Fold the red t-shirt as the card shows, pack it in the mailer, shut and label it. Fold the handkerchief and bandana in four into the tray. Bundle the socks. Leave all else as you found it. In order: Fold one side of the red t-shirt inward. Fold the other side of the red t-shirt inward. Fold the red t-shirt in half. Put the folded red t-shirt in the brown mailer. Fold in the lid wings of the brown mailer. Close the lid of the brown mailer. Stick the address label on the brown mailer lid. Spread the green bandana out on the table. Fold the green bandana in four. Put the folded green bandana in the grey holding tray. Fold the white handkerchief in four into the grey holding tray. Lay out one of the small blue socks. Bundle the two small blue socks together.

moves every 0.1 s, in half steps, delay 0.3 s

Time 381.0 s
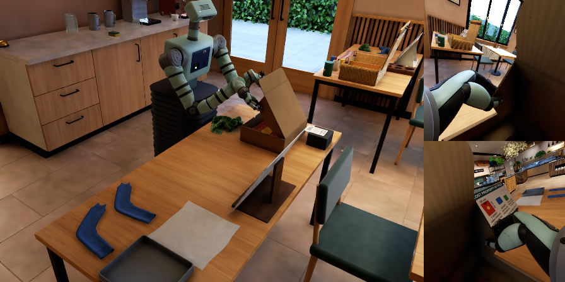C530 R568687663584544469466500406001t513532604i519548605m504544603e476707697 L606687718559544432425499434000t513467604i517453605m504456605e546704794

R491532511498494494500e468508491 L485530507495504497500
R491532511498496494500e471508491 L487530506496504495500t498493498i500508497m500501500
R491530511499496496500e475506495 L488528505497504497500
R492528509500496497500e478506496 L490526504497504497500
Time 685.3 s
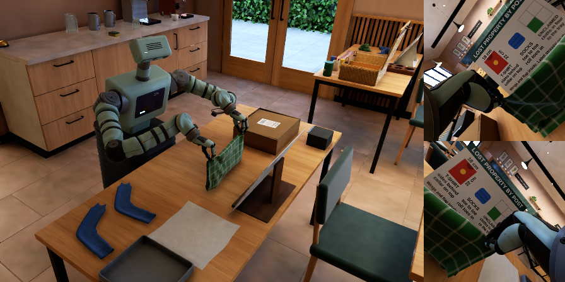C530 R505697552526595484580470448000t513528604i518539604m503538605e408680542 L544697612526595484423530557000t511470604i518462604m504463605e529690699

L500498497
hold
hold
hold
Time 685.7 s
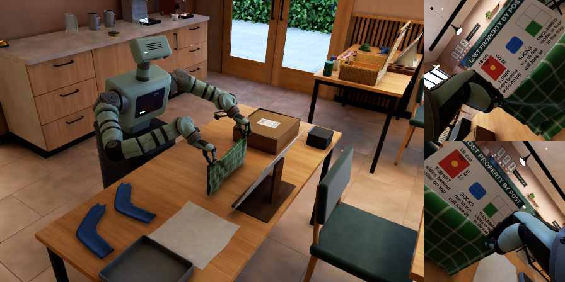C530 R505698547525595483579470446000t513529604i518540605m503538605e407680542 L546698606526595483425531558000t511470604i518462604m504463605e529690697

hold
hold
hold
hold
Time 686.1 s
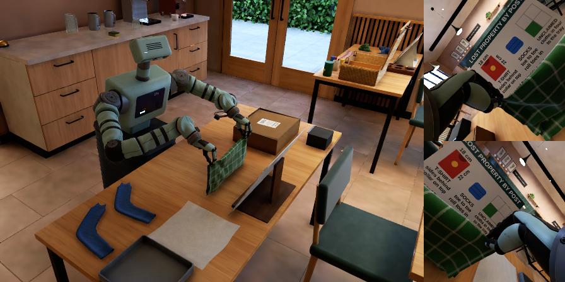C530 R505698547525595483579470446000t513529604i518540605m503538605e407680542 L546698606526595483425531558000t511470604i518462604m504463605e528690697

hold
hold
hold
R494504503 L496504504
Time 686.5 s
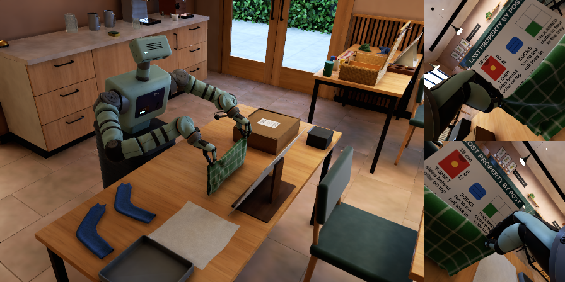C530 R505698547525595483579470446000t513529604i518540605m503538605e407680542 L546698606526595483425531558000t511470604i518462604m504463605e528690697

R489512506 L492512509499500501500
R485520510499500499500 L486520512
R482526513 L482526513
R477530516499500499500 L477530516
